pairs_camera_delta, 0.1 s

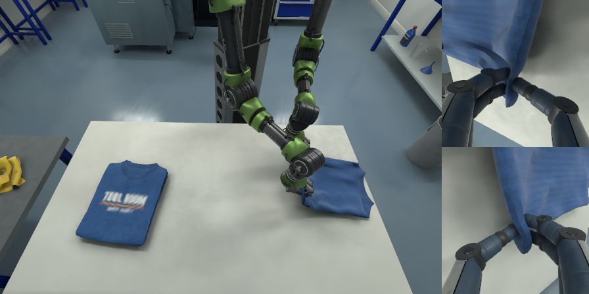R 319 182 846, 48 55 68, 86 -16 -48, 4, tips 0 -4 144, 12 16 147, -12 18 146. L 358 19 964, 48 59 65, -86 18 47, 2, tips 0 4 142, 12 -13 146, -12 -17 146. Base. Camera 1677, 0 -58 -81

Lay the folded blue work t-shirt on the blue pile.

R: position x=+1 y=-1 z=-2 rotation rx=+0.0 ry=+0.5 rz=-0.3 grip=-3 thumb thumb_x=+0 thumb_y=+15 thumb_z=-8 index index_x=+0 index_y=-16 index_z=-6 middle middle_x=+0 middle_y=-14 middle_z=-4 | L: position x=+0 y=-2 z=-2 rotation rx=-0.4 ry=+0.1 rz=-0.1 grip=-2 thumb thumb_x=+0 thumb_y=-11 thumb_z=-5 index index_x=+0 index_y=+15 index_z=-6 middle middle_x=+0 middle_y=+12 middle_z=-4 | base forward=+0 left=+0 turn_left=+0.0
